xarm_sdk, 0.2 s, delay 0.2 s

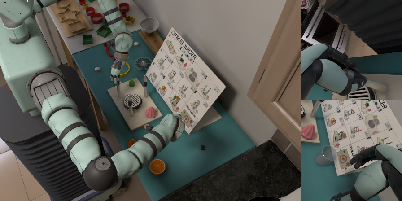R 392 -398 993, 0 1 -100, 76 65 0, 65, tips 12 0 104, 17 78 106, 4 78 105. L 320 -15 933, 0 -1 -100, 72 69 0, 9, tips 13 -28 104, 18 -49 105, 3 -50 104. Base. Camera 33 -878 1999, 28 52 -81, 88 -48 -1
right.set_servo_cartesian([392.0, -397.8, 992.7, 179.9, -0.4, 130.5])
right.set_gripper_position(690)
right.move_thumb(12.5, 0.1, 104.2)
right.move_index(17.3, 78.0, 105.5)
right.move_middle(3.7, 78.2, 105.1)
left.set_servo_cartesian([319.9, -14.8, 932.7, -179.8, 0.3, 133.6])
left.set_gripper_position(92)
left.move_thumb(13.4, -28.1, 104.0)
left.move_index(18.2, -48.9, 104.6)
left.move_middle(3.3, -49.9, 104.2)
base.move(0.0, 0.0, 0.0)

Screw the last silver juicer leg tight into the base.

right.set_servo_cartesian([391.8, -398.0, 992.4, 179.9, -0.4, 130.5])
right.set_gripper_position(687)
right.move_thumb(12.6, -0.2, 104.1)
right.move_middle(3.9, 78.9, 105.8)
left.set_servo_cartesian([320.1, -15.5, 933.3, -179.9, 0.3, 82.5])
left.set_gripper_position(0)
left.move_thumb(14.5, -49.3, 95.7)
left.move_index(17.2, -35.6, 99.2)
left.move_middle(3.8, -44.4, 102.1)
base.move(0.0, -0.1, 0.0)
